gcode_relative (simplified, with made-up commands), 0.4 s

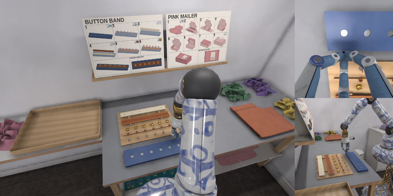R 438 -158 61, -11 0 -99, 50 86 -6, 0, tips 0 -8 146, 6 4 146, -6 4 146. Base. Head -15 41. Camera 21 130 768, 73 -19 -66, -26 -97 0

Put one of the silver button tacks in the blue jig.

G91 G1 X-31.0 Y0.6 Z0.2 A0.1 B3.8 C-0.3 S0.0
